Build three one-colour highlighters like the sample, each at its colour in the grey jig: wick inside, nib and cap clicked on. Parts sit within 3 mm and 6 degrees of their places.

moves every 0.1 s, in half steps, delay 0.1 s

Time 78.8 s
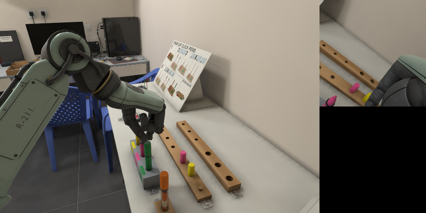C527 R489576353507600502594492532000t519548648i523561650m508553578r487549570e419566276

R502498500i501491497
R512488500t501503499i500497499m500500502r500500502
R526478501t501492500i499510500m500498508r500499506
R546480502t500484500i497522501m500500510r500497508
R564494502t500484500i498519500m500500507r500498508
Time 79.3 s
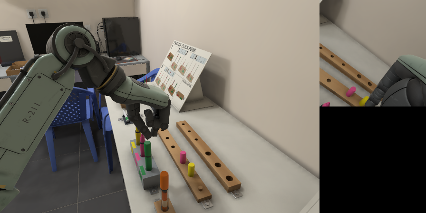C527 R493573354507600503594492532000t520545648i522565650m508552581r487549572e421566278

R576522501m500500503r500500506
R578548501m500500503r500501504
R570568501t500499501
R558578502m500500503
R544572502
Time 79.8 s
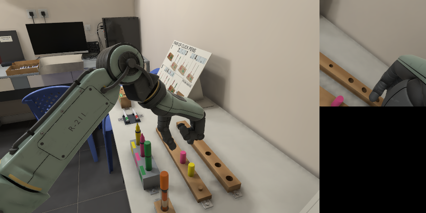C527 R513584354506600502594493532018t519530649i520582650m508553588r487549580e428564282

R530562501t500501500
R516544501
R508528500
R502514500
hold
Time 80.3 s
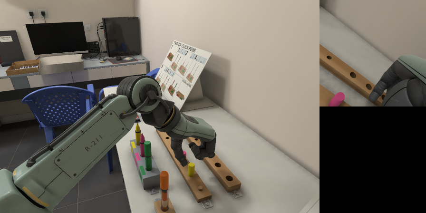C527 R519596354507600502594493532017t519531649i520582650m508553589r487549580e429564281

hold
R500500500
R500502500
R500512500
R500524500t500502500i500498500
R500524498t500505500i500495500
